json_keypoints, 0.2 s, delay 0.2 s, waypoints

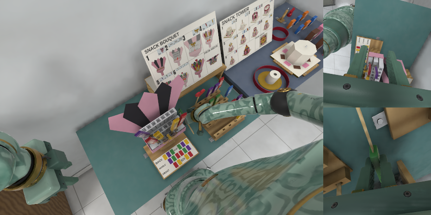R 431 -166 19, 42 14 -90, 14 97 22, 12. L 363 290 470, 0 -4 -100, 100 -1 0, 34. Base. Camera 190 105 905, 38 -21 -90, -58 -82 -5
{"right": {"points": [380.2, -182.8, 127.0, 428.4, -180.8, 15.9, 432.8, -150.2, 22.9]}, "left": {"points": [363.6, 295.2, 589.7, 390.6, 290.1, 469.8, 336.4, 290.9, 469.8]}, "base": [0.0, 0.0, 0.000]}

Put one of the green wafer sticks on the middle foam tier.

{"right": {"points": [358.5, -209.4, 166.2, 419.8, -184.5, 65.0, 416.1, -155.7, 74.4]}, "left": {"points": [360.8, 236.7, 580.6, 387.8, 220.8, 461.6, 333.6, 221.6, 461.6]}, "base": [-0.1, -0.2, 0.000]}
